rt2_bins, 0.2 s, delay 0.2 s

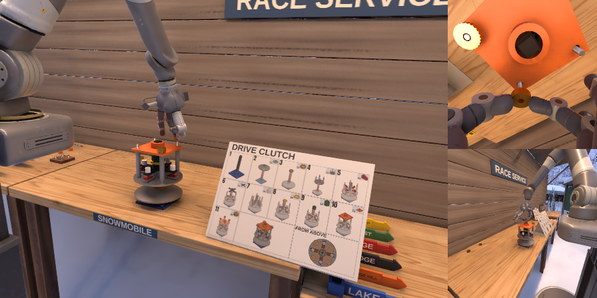R 506 -189 245, 20 -9 -98, 65 75 6, 19, tips 0 -24 158, 30 95 176, 0 19 160, -30 99 175. Base. Camera -411 -714 496, 90 34 -27, 36 -93 5

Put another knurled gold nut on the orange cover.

0 127 129 128 128 128 128 248 128 128 128 128 128 128 128 128 128 128 128 128 128 128 128
